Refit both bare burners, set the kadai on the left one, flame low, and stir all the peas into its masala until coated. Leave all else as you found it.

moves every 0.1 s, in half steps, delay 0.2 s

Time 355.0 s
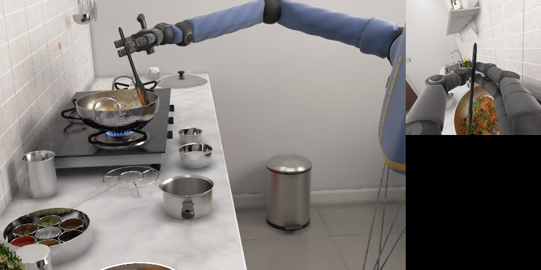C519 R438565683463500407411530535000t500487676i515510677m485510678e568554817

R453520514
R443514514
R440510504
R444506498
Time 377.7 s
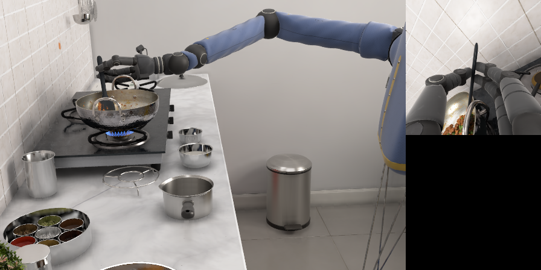C519 R411589713403500475483571568000t500487676i515511677m485510678e566569819

Rt500499500i500501500m500501500
Rt500498500i500502500m500502500
Rt500497499i500503499m500503499
Rt500492499i500508499m500510499
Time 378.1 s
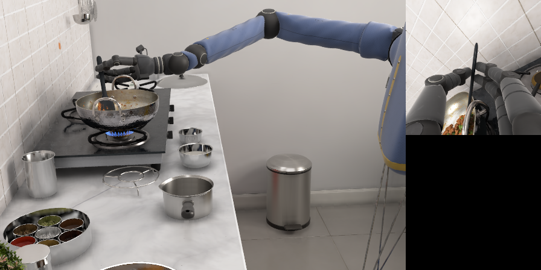C519 R411589713403500475483571568005t500485677i515513678m485512678e566569819

Rt500483500i500516500m500518500
Rt500486501i500515501
hold
hold
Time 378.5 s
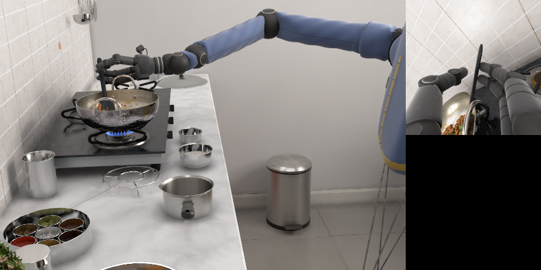C519 R411589713403500475483571568029t500473676i515524678m485524678e566569819

hold
hold
hold
hold
